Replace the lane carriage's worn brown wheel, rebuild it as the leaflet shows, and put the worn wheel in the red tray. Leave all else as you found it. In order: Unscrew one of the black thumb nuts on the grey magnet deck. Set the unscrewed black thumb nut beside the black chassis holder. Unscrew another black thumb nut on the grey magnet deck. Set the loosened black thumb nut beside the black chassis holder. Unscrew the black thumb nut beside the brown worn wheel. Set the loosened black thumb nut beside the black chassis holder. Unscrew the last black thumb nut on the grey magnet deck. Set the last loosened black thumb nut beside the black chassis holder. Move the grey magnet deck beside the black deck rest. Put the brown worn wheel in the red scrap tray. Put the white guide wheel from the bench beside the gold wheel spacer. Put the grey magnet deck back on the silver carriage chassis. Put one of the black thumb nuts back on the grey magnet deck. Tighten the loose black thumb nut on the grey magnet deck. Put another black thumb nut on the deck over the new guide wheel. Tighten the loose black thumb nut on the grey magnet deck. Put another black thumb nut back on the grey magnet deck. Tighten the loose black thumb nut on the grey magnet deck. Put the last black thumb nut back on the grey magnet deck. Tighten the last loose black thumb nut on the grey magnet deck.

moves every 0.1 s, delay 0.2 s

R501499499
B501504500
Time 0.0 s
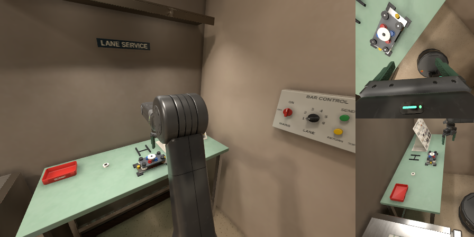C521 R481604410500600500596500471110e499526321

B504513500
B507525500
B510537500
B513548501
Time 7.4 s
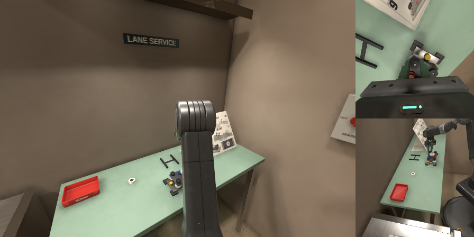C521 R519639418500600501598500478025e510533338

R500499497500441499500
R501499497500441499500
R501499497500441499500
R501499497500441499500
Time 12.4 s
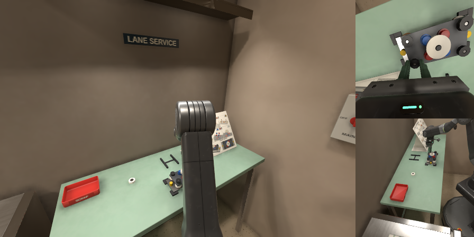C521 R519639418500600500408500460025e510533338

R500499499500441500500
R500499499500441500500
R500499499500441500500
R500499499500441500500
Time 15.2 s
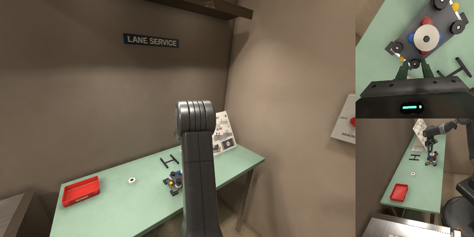C521 R519638418500600500401500513034e510533338

hold
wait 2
R500500499500525500500
R500500499500550501500
R500499499500558501500
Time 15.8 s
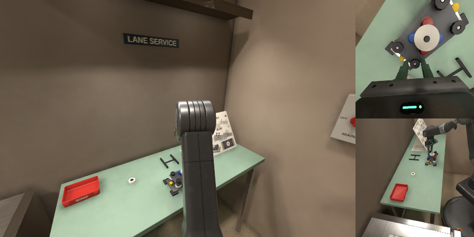C521 R519638418500600500402500518033e510533338

R500499499500559500500
R500499499500559500500
R500499499500559500500
R501499499500559500500
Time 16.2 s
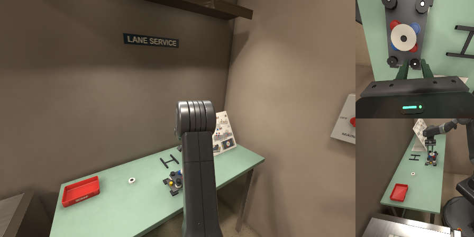C521 R519638418500600500451500587033e510533338

R501499499500559500500
R500499499500559500500
R500499499500559500500
R500500499500559500500
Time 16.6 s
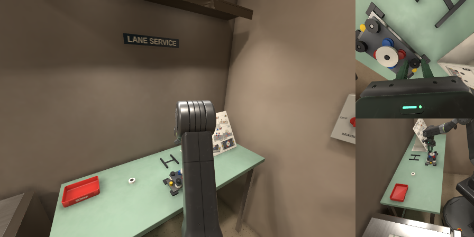C521 R519638418500600500538500593033e510532338

R500500499500559500500
R500499499500559501500
R501499499500559501500
R501499499500559500500
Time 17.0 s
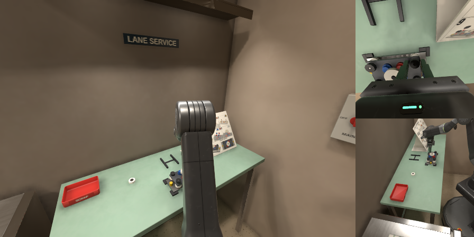C521 R519639418500600500596500529033e510533338

R500499499500559500500
R500499499500559500500
R500499499500559500500
R500500499500559500500
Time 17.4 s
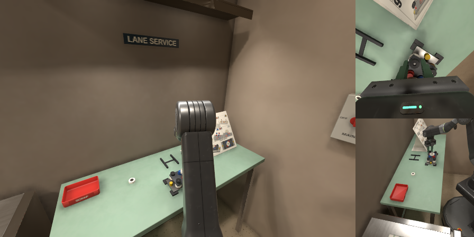C521 R519638418500600500582500443033e510533338

R500500499501559500500
R501499499501559500500
R500499499500559501500
R500499499500559501500
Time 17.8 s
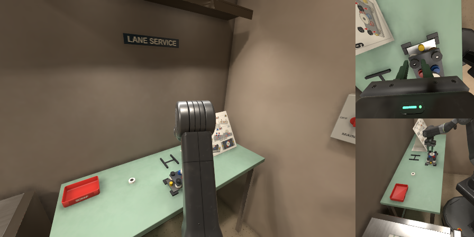C521 R519639418500600500507500400033e510533338

R500499499500559500467
R501499499500559500500
R501499499501555500500
R500500499501533500500
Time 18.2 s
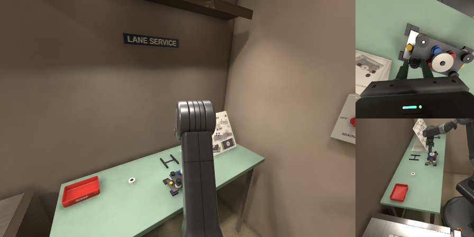C521 R519638418500600500426500432033e510533338

R500499499500507500500
R500499499500477500500
R500499499500453500500
R500499499500442500500
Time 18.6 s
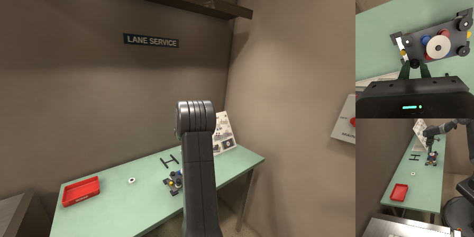C521 R519638418500600500408500461025e510533338

R500499499500441500500
R500499499500441500500
R500499499500441500500
R500499499500441500500
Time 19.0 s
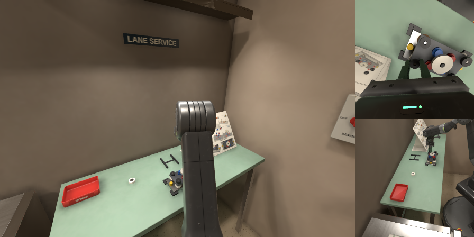C521 R519638418500600500469500405025e510533338

R500499499501442500500
R500499498501442500500
R500499498501441500500
R500499498500441500500
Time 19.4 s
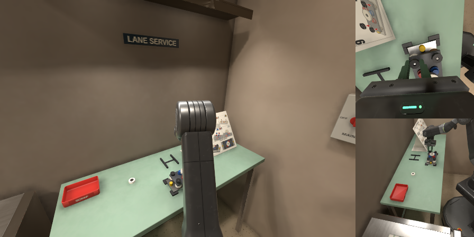C521 R519638418500600500555500416025e510533338

R500499498500441500500
R500499498500441500500
R500499498500441500500
R500499498500441500500
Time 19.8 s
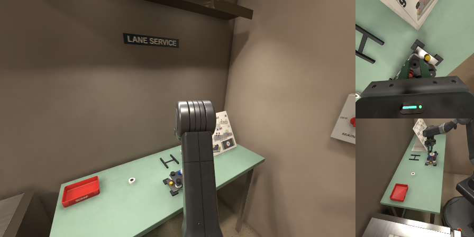C521 R519638418500600500600500490025e510533338

R500499498500441500500
R500499498500441500500
R501499498500442500500
R501499498500442500500
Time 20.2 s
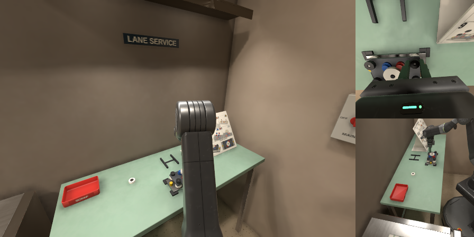C521 R519638418500600500570500571025e510533338

R501499498500441500500
R501499498501441500500
R501499499501441500500
R501499499501441500500
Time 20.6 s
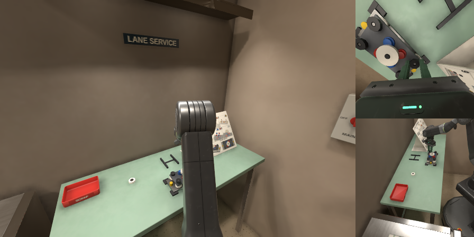C521 R519638418500600500489500599025e510533338

R501499499501441500500
R501499499501441500500
R500499499501445500510
R500499499501465500508
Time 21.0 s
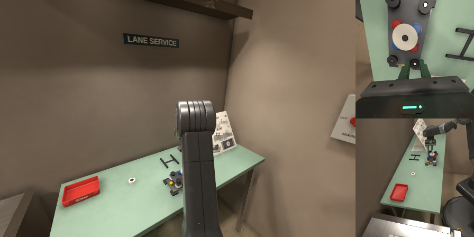C521 R519639419500600500415500553025e510534340

R500499499501487500500
hold
R501499499500500500500
hold
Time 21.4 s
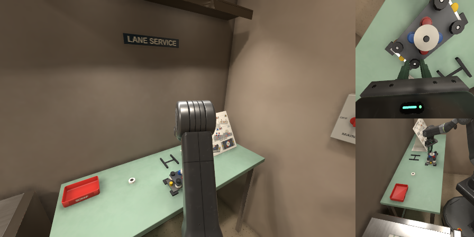C521 R519638418500600500401500513035e510532338

hold
hold
hold
R500499499500525500500
R500499499500549500500
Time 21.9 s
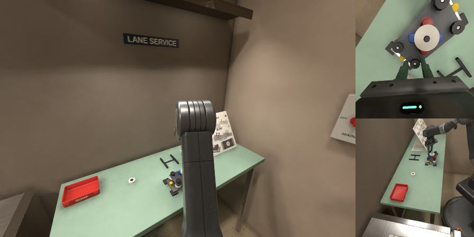C521 R519638418500600500401500513033e510532338

R500499499500558500500
R500500499501559500500
R500500499501559500500
R500499499500559501500
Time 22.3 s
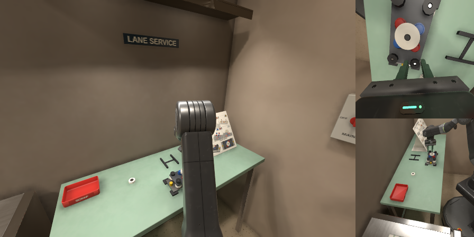C521 R519638418500600500442500581033e510532338

R500499499500559501500
R501499499500559500500
R500499499500559500500
R500499499500559500500
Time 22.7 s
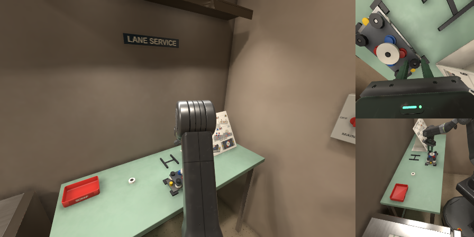C521 R519638418500600500527500596033e510532338

R500499499500559501500
R500499499500559501500
R501499499500559500500
R501499499500559500500
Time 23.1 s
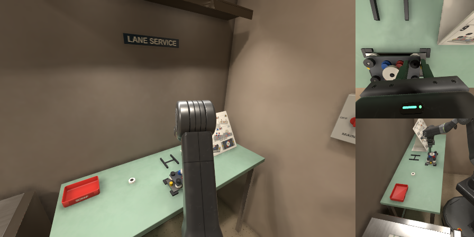C521 R519638418500600500592500539033e510532338

R500500499500559501500
R500500499500559501500
R500499499500559500500
R500499499500559500500
